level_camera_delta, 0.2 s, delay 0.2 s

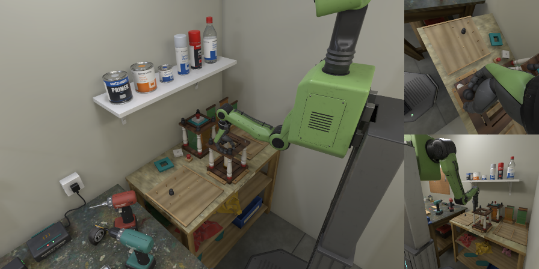R 100 831 1013, 55 83 -12, -80 56 22, 37, tips 15 20 124, 23 73 125, 6 73 126, -10 40 66. Base. Camera 1067, -3 58 81, 100 5 0

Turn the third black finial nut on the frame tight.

R501500496497393500501t500500500i500501500m500500500r500500499
